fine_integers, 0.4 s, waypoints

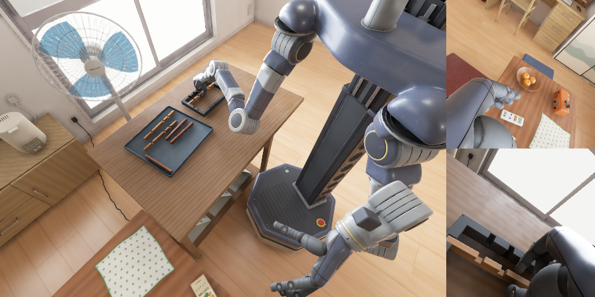R 323 -563 23, 4 -7 -100, 43 -90 8, 8, tips 14 31 124, 15 63 125, 6 43 70, -10 41 61, -22 40 55. L 404 300 306, 67 -55 -50, -46 -83 31, 96, tips 15 12 123, 21 -106 124, 4 -106 125, -13 -107 122, -28 -104 102. Base. Camera 514 338 815, -17 -54 -82, -93 37 -5
32336,-56340,2333,29896,6812,419,752,1442,3052,12406,1523,6300,12542,635,4307,6995,-966,4124,6120,-2177,4009,5520,40359,29976,30606,23289,-3855,11737,9600,1502,1196,12309,2111,-10563,12424,400,-10617,12531,-1256,-10691,12154,-2815,-10436,10223,0,0,0

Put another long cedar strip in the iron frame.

32362,-56349,3598,29853,6804,407,771,1445,3089,12394,1538,6352,12535,637,4298,7284,-967,4128,6401,-2174,4008,5692,40361,29969,30605,23285,-3860,11749,9600,1501,1195,12310,2111,-10563,12425,400,-10616,12531,-1257,-10691,12154,-2816,-10435,10223,2,-9,4
